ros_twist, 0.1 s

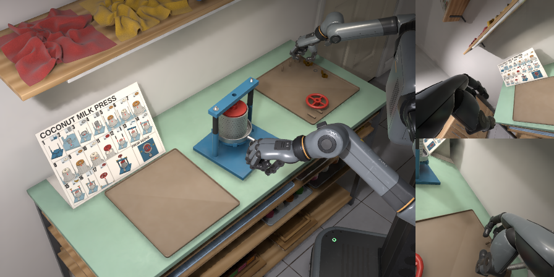R 409 -548 916, -1 0 -100, 99 -13 -1, 15, tips 18 24 108, 26 68 109, 6 44 75, -13 41 66. L 489 399 1232, 34 0 -94, -94 0 -34, 24, tips 17 -18 124, 26 -74 125, 6 -44 75, -13 -40 66. Base. Camera 430 1316 2236, 15 -70 -70, -98 -21 0

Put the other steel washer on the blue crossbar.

right_twist: {linear: {x: -0.096, y: -0.178, z: -0.138}, angular: {x: 0.00, y: 0.00, z: 0.00}}
right_gripper: {position: 0.015}
right_thumb: {thumb_x: 0.000, thumb_y: 0.000, thumb_z: 0.000}
right_index: {index_x: 0.000, index_y: 0.000, index_z: 0.000}
right_middle: {middle_x: 0.000, middle_y: 0.000, middle_z: 0.000}
right_ring: {ring_x: 0.000, ring_y: 0.000, ring_z: 0.000}
left_twist: {linear: {x: 0.000, y: 0.000, z: 0.000}, angular: {x: 0.00, y: 0.00, z: 0.00}}
left_gripper: {position: 0.024}
left_thumb: {thumb_x: 0.000, thumb_y: 0.000, thumb_z: 0.000}
left_index: {index_x: 0.000, index_y: 0.000, index_z: 0.000}
left_middle: {middle_x: 0.000, middle_y: 0.000, middle_z: 0.000}
left_ring: {ring_x: 0.000, ring_y: 0.000, ring_z: 0.000}
cmd_vel: {linear: {x: 0.000, y: 0.000}, angular: {z: 0.00}}
